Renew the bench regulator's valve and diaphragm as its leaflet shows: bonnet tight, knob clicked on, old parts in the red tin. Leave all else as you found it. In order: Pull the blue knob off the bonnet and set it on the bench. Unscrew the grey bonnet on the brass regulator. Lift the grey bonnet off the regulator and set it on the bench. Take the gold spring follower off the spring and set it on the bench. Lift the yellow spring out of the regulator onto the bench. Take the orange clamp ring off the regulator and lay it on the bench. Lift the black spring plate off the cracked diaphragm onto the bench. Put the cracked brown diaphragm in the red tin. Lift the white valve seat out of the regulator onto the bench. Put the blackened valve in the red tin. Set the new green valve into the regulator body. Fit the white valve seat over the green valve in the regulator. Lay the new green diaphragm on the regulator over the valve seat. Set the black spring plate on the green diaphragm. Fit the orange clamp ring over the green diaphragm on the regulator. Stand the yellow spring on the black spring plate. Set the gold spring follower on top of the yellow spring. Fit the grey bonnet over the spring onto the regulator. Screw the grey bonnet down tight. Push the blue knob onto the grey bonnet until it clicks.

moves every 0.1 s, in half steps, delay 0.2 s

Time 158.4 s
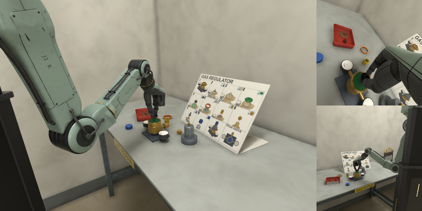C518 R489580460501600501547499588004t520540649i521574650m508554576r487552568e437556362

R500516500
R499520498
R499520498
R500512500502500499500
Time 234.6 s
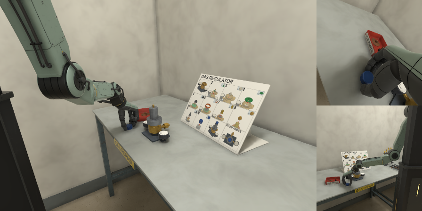C518 R451607485500600500547500588040t519526649i530585650m508585650r487549580e431522374

Rt500502499i500497499m500498499r500500499
Rt501508498i499494498m500495498r500500497
Rt502516496i499493498m500494497r500500496
hold
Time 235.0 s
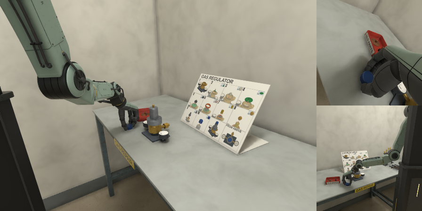C518 R451607485500600500547500588034t519528649i531581650m508581650r487549579e431522374

R500496500t501515497i499493499r500500497
R500486500i499492498m499494498r500500497
R500472500r500500497
R501444498r500500497
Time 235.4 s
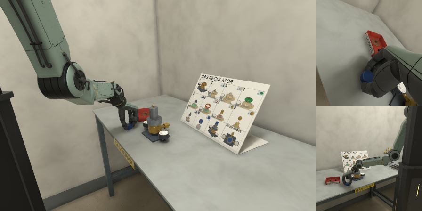C518 R451606485500600500547500588032t519530648i530581650m508581649r487549575e431522374

R505418496r500501497
R512402492
R521398486r500501497
R529402479
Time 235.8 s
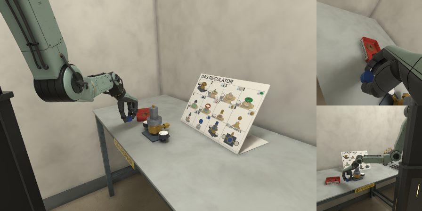C518 R452592484500600501547499588032t519530648i530581650m508581649r487549571e430523371

R540408474
R554418465r500502498
R567430457
R575446451
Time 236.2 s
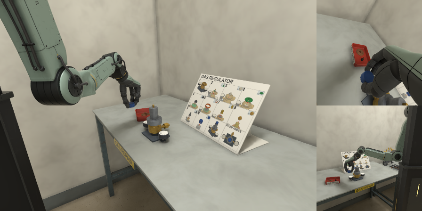C518 R459571479500600501547499588032t519530648i530581650m508581649r487550569e431524366

R582460447
R586474444
R584488444
R565506458
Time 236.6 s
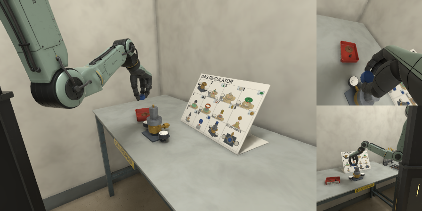C518 R476560468500600501547499588032t519530648i530581650m508581649r487552567e434525363

R540522474
R519522488
R505514496
hold
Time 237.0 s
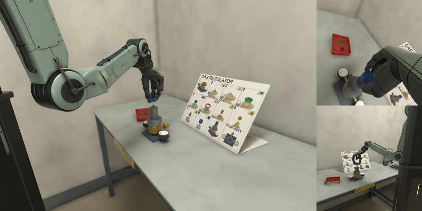C518 R488562460499600500547500588032t519530648i530581650m508581649r487552567e436525359

hold
hold
R500504500
R498510501
R498514501
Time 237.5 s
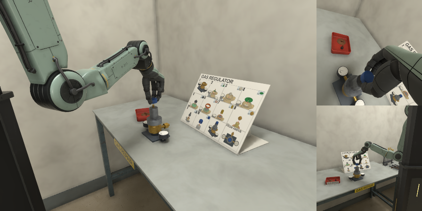C518 R488563460500600500547500588032t519530648i530581650m508581649r487552567e435525359

R500514500
R499514498
R499514498
R500514500
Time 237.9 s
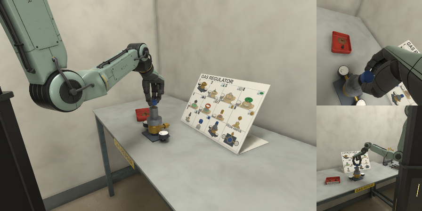C518 R488566460500600500547500588032t519530648i530581650m508581649r487552567e435525359

R501510502
hold
R500500500
hold
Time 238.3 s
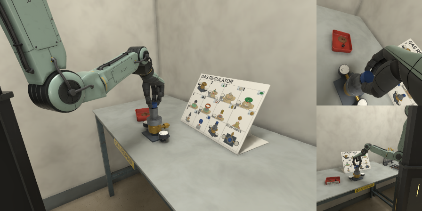C518 R488569460500600500547500588032t519529648i530580650m508581649r487552567e435525358

hold
R500500500t504524493i499488497m500490497r500500501
R500504500t505536488i498482495m500484495
R500510500t505536487m500484494
R500518500t505537487i497481494m499483494
R500526500m499484494
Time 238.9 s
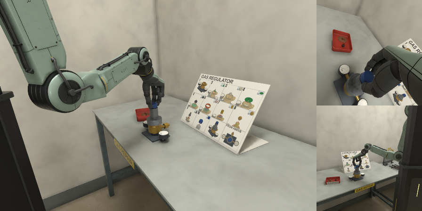C518 R488569460500600500547500588031t519530648i531580650m508580649r487552568e435525358

R500534500r500500499
R500540500
R499544498
hold
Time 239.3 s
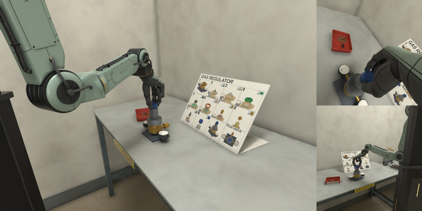C518 R488570460501600502547498588030t519530648i530579649m508579648r487552568e435525358

R499538496
R499524496
R499510496
R499498496
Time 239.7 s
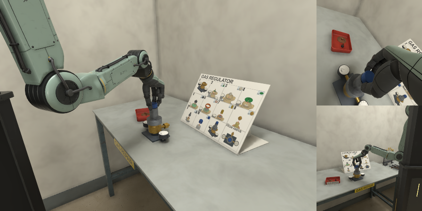C518 R488571461501600503547497588030t519528649i530577649m508577647r487552567e435525358

R499490496
R499490498
Rt504537487m500484493
Rt503535488m500484494
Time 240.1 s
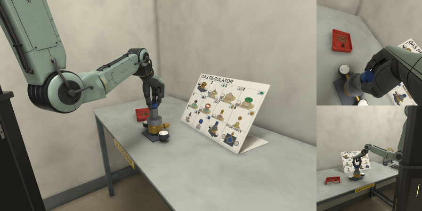C518 R488570460500600500547499588030t520529648i530579649m508579649r487552567e435526358

hold
R499498498t503534489i498483495m499485494
R499490498
R500484500t503533489i498484495
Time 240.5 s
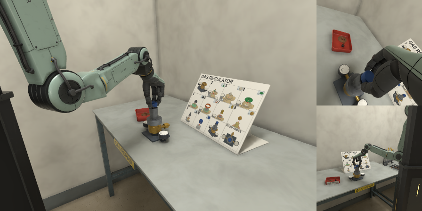C518 R488569460500600500547500588031t520529649i530579649m508579649r487552567e435525358

R500480500t503532490
R500484500t503531490
R500498500
R500512500m500486494
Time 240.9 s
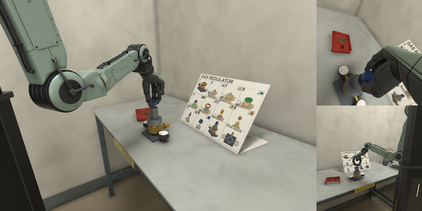C518 R488566460500600500547500588031t520529649i530579650m507579649r487552567e435525358

R499518498
R500518500
R500512500
R500508500t503534489i498483495m500485494
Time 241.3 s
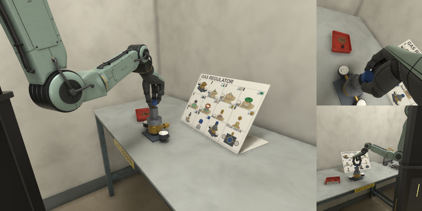C518 R488567460500600500547500588031t520529649i530579650m507579649r487552567e435525358

R500512500
R499518498
R499520498
R499528498t503533489i498484495m500486495
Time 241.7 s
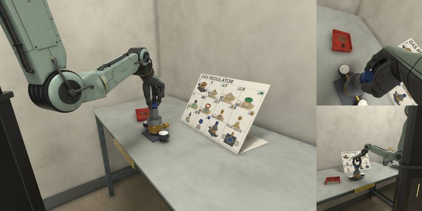C518 R488570460500600500547500588030t520529649i531579650m508579648r487552567e435525358

R499540498
R497552497t503536488
R496552495t504539487i497485495m499487497
R496546495t504541487
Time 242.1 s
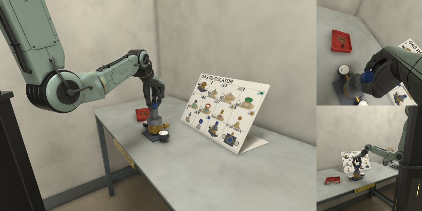C518 R489571461501600502547497588030t519527649i531576649m508577646r487552567e435525358

R496528495
R498508494
R498496494
R499490496
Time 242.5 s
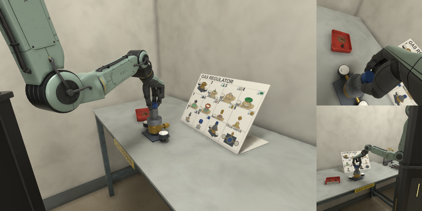C518 R488571461501600502547497588030t519527649i530576649m507577646r487552567e435525358

R499490496t504536488m500485495
Rt503531490i498484495m500485495
Rt502524493i499487496m500488496
R500498500t502523493
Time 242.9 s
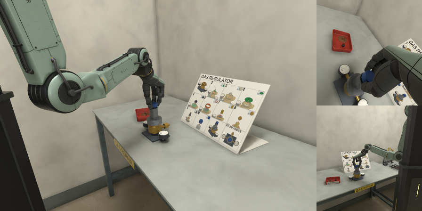C518 R488569460500600500547500588030t519530649i530579650m507579649r487552567e435526358

Rt501518496i499490498m500491497
Rt500506499i499497499m500497499
R500500500500498500500t500501500i499500500m500501500
Rt501500500i499501500
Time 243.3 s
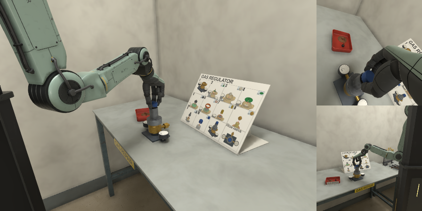C518 R488569460500600500547500588031t519529649i531579650m507579649r487552567e435525358

R499498498500500500500t501500500i500501500
Ri500501500m500501500
R500496500t500498500i500503500m500503500
R500472500t500494499i500507499m500507500r500499504
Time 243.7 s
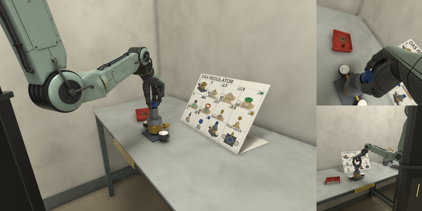C518 R488569460500600500546500589035t520527649i531581650m507581649r487552567e435525358

R500444500t500492499i500510499m500510500r500497507
R498428499t500492500i500511500m501511500r500497508
R496422495t500492500i500510500m501511500r500498507
R495424489t500491500i500510500m501511500r500500505
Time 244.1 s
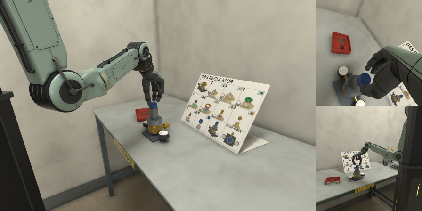C518 R488562460500600501546499589047t520522648i531588649m507588649r487550571e435525359

R493436483t500493500i500507500m500507500
R491460482m500503500r500500502
R491480484
R495494489
